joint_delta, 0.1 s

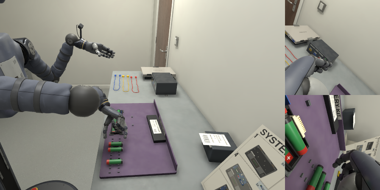R joints 82 8 -111 95 48 -115 85, 490 -109 62, -13 -69 -71, 98 -19 0, 50, tips 15 3 124, 15 91 125, 7 44 74, -10 40 66, -21 39 60. L joints 7 42 32 135 56 -80 86, 482 340 327, 60 -69 -41, -73 -68 7, 96, tips 15 12 123, 21 -106 124, 4 -106 125, -13 -107 122, -28 -104 102. Torso joints 739. Camera 459 -713 566, 22 87 -44, 97 -22 4

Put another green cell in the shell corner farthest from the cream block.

R499501497502496504498501t501499500i500500500m500500500r500500500l500500500
